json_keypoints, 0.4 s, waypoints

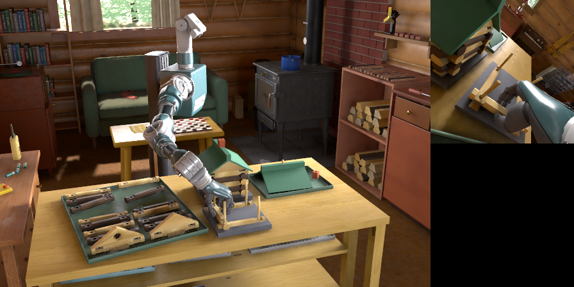R 430 -660 39, -1 0 -100, 81 59 -1, 17, tips 15 31 124, 24 63 125, 6 63 126, -10 43 56, -22 42 51. Base. Camera 909 -2020 810, -32 89 -34, 94 33 -2
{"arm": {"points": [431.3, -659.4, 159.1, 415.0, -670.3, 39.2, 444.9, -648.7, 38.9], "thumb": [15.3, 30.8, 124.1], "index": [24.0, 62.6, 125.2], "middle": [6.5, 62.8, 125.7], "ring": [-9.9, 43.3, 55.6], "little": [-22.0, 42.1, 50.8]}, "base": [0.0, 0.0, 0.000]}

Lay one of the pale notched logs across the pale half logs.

{"arm": {"points": [430.8, -660.0, 158.2, 410.7, -673.4, 38.5, 447.6, -646.6, 38.0], "thumb": [15.1, 26.0, 124.3], "index": [24.2, 67.8, 125.6], "middle": [6.7, 68.0, 126.0], "ring": [-10.0, 43.5, 55.4], "little": [-21.7, 42.1, 50.9]}, "base": [-0.1, -0.1, 0.000]}
